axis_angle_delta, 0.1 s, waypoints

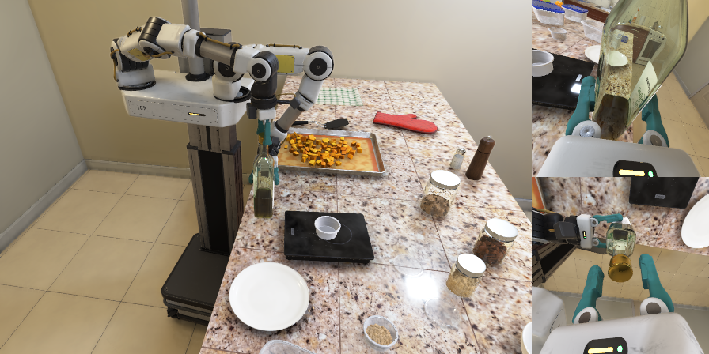R 261 340 289, 0 0 -100, 86 51 0, 50. L 249 338 128, 98 16 -14, 16 -99 1, 63. Camera 1094 560 753, -79 -20 -58, -25 97 0

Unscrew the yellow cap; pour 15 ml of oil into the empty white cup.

right position: 0.0 0.0 -0.1; rotation: 0.51 -0.24 0.82 0.8
left position: 0.0 0.0 -0.1; rotation: 0.63 0.76 0.17 0.3; gripper: 5.3
